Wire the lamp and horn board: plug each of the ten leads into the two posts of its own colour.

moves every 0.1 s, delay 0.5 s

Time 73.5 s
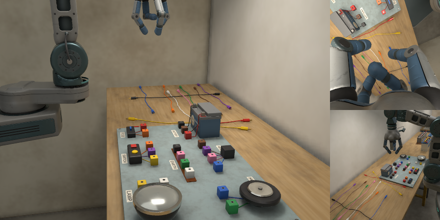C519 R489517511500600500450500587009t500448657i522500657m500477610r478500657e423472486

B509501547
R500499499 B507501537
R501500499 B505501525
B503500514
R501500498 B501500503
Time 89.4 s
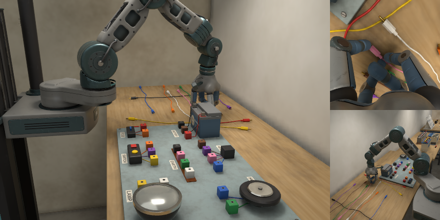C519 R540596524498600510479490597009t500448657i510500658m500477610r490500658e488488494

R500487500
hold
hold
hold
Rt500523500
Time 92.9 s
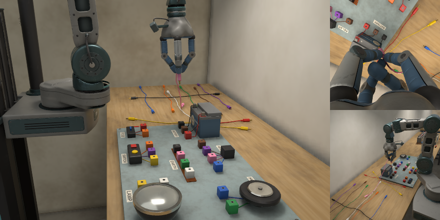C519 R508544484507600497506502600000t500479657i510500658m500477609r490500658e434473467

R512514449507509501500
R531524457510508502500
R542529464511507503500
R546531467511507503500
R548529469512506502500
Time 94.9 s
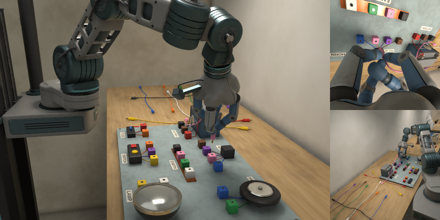C519 R533573425508592539537461584000t500479657i510500658m500477609r490500658e472495430

hold
hold
hold
hold
hold
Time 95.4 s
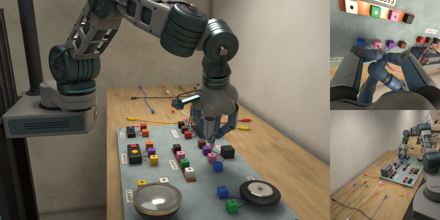C519 R533576425509592538537461585000t500479657i510500658m500477609r490500658e472494430

hold
hold
hold
R500501500
R501503501
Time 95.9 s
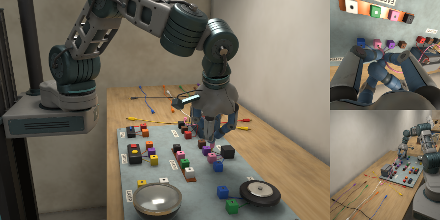C519 R533576425509592538537461585000t500479657i510500658m500477609r490500658e472494430

R502506502
R502507501
R501506500
R501505500
R500505500
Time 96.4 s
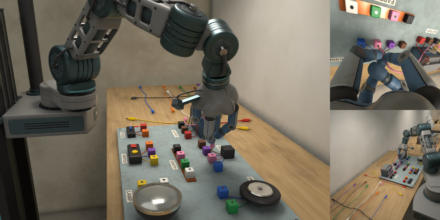C519 R533577425509592538537461585000t500479657i510500658m500477609r490500658e472494430

hold
Ri496500496r504500497
R500502500r506500495
Ri495500495r507500494
Ri491500494r509500493
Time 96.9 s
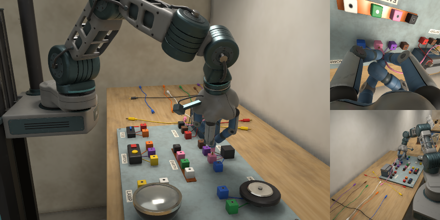C519 R533580426509592538537461585000t500479657i510500658m500477609r490500658e473495430

R499501499501500498500i489500493r511500493
R498501499502501497500i486500494r513500494
R498504498503501497500
R499507499
R500511500i497500499r503500499
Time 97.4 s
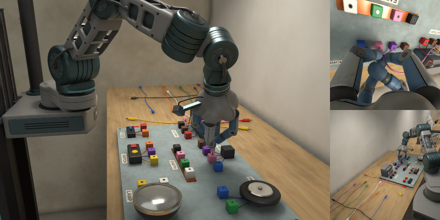C519 R533580426509592538537461585000t500479657i510500656m500477609r490500656e472495430

R500513500500500500500i495500498r505500499
R500515500i493500497r508500498
R501513500i489500495r511500496
R500512501i486500494r513500495
Ri484500492r514500494
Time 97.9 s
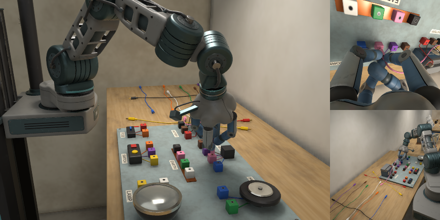C519 R533582425513590541535457583000t500479657i510500657m500477609r490500657e471495428

hold
R500510501
Rt500487500i509500500r491500500
Rt500480500
Rt500479500i509500500r491500500
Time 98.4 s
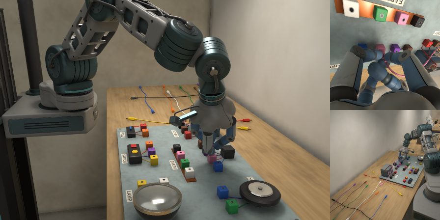C519 R533584425513590541535457583000t500479657i511500658m500477609r491500658e471496428

Rt500480500i510500500r491500499
Ri504500500r492500500
Ri501500500r495500500
Rr499500500
hold
Rr501500500
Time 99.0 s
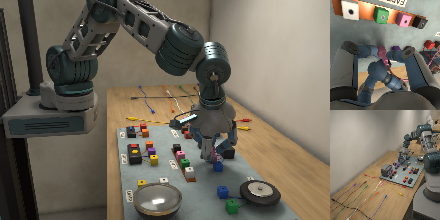C519 R533587425512590541536457583000t500459657i520500658m500477609r483500658e472497427

hold
hold
R499494498
R498486494
R497476490
R496468489500502501500
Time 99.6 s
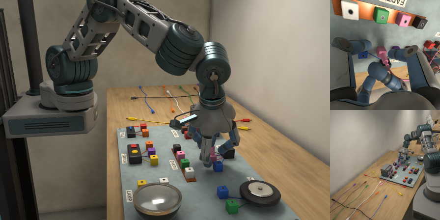C519 R533587425513590541536457583009t500449657i522500658m500477609r478500657e472497428

R494461497497510506500
R494458510494520511500
R495462526492528513500
R495470535492533514500
R495477540492536514500
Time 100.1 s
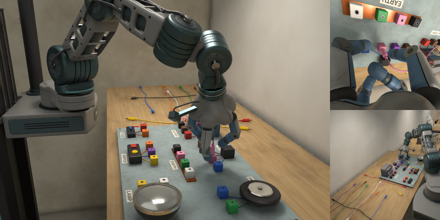C519 R532577421513591540537458583009t500449657i522500658m500477609r478500657e470495427

R495481542492537513500
R495486546493539511500
R494490548494540509500
R494495550496541507500
R494498552497542506500
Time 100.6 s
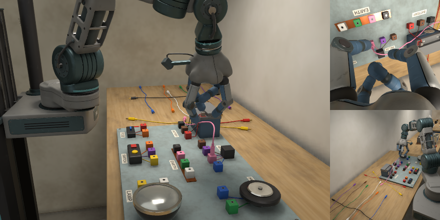C519 R529559434508597523581481555009t500449657i522500658m500477609r478500657e463480448

R494499553497542506500
R494501553497542505500
R494505552496543504500
R493510551496543503500
R494518549496543502500
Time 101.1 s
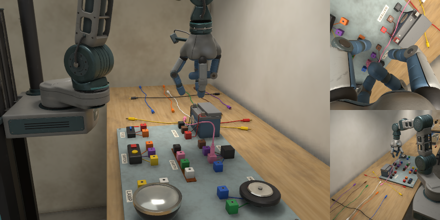C519 R525555459504599509599497485009t500449657i522500658m500477609r478500657e455473470

R494526546495542501500
R495535543495541501500
R495541539495539500500
R496539532495533499500
R497533525496527498500
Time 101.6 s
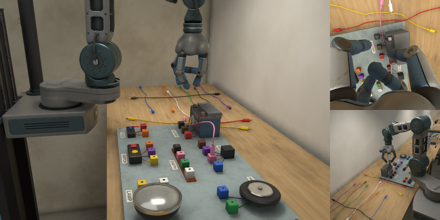C519 R522559487501600500559499419009t500449657i522500658m500477609r478500657e453472487

R498524517497519498500
R498516511498512499500
R499507506
R500502502500502499500
hold
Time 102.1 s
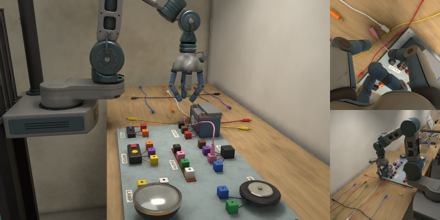C519 R520579505498600491497491400009t500449657i522500658m500477609r478500657e462473502

hold
R500506500
R500512499500499500500
R500519499
R500523500
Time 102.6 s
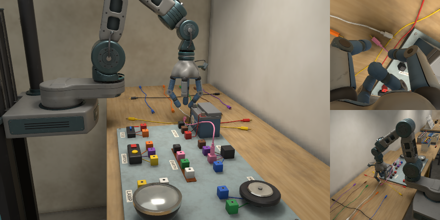C519 R519583508499599489486489402009t500449657i522500658m500477609r478500657e465474505

R500521500
R500516500501499500500
R500512500
R500510500500500500500
R500506500
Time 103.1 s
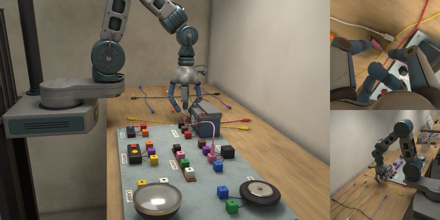C519 R519590508498599489486489402009t500449657i522500658m500477609r478500657e470475506

hold
Rt500498501
hold
Ri491500500r509500500
Rt500498501
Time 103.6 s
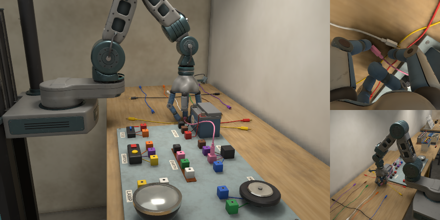C519 R520596509498599490487490401008t500449657i522500658m500477609r478500657e475476507

Ri490500499r509500500
Ri491500498r509500498
hold
Rt500499500
hold
Rr503500499
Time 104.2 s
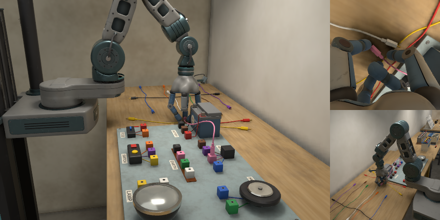C519 R519596508499600490487490401009t500448658i515500658m500477609r485500658e475476507

Rt500499499
hold
hold
Rt500500501
R500498500t500500502
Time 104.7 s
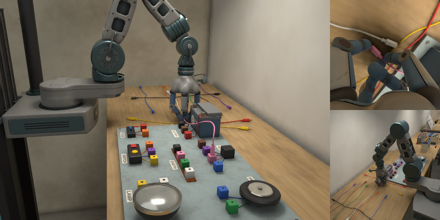C519 R519596508499600490487490401009t500448658i510500657m500477609r490500657e475476507

R500492500
R500484500t500501502
R500476500t500501500
R500475500t500500499
R500479500
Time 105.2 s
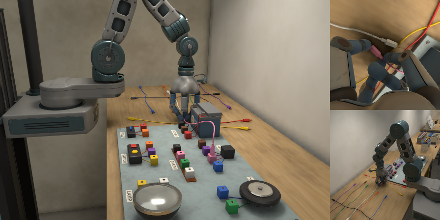C519 R519596508498599490487490401009t500448657i510500657m500477609r490500657e474476507

R500487500
hold
R500499500
hold
hold
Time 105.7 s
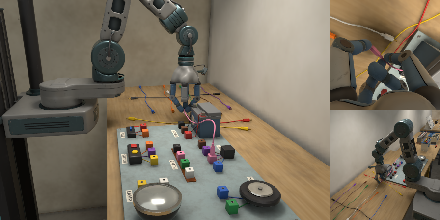C519 R519585508499599490487489401009t500449658i510500657m500477609r490500657e466474505

Rt500522500
Rt500519502
Rt500519501
Rt500519498
Rt500514498
